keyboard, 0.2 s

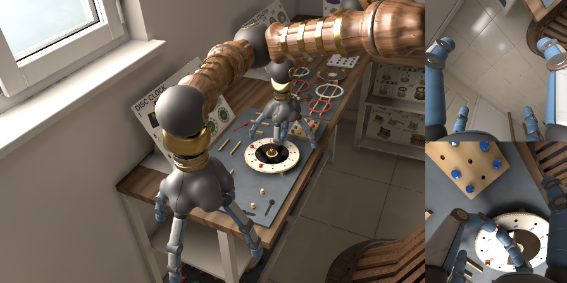R 161 825 1096, 0 100 0, -40 0 -92, 7, tips 0 -13 162, 116 0 177, 0 14 162, -116 0 177. L -80 577 489, 0 100 0, 48 0 88, 195, tips 0 110 179, 110 0 179, 0 -110 179, -110 0 179. Camera 867, -7 59 80, 99 11 0

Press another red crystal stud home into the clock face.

R> r3 z4 thumb 0 -2 0 middle 0 1 0
